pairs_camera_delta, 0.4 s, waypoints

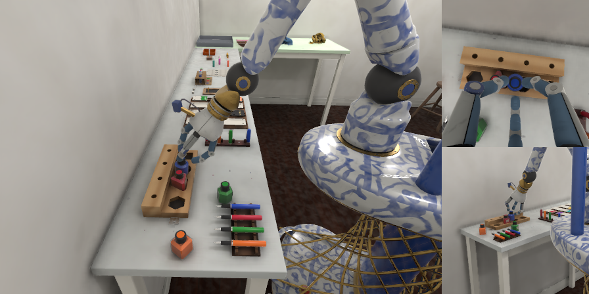R -98 19 645, -58 69 43, 31 -30 90, 34, tips 0 -22 147, 16 13 146, -28 16 146. Base. Camera 471, 2 -83 -56

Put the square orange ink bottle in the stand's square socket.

position x=+10 y=+44 z=-88 rotation rx=-0.8 ry=-11.2 rz=-8.2 grip=+17 thumb thumb_x=+0 thumb_y=-10 thumb_z=+0 index index_x=+11 index_y=+3 index_z=+0 middle middle_x=-5 middle_y=+3 middle_z=+0 | base forward=+0 left=+0 turn_left=+0.0
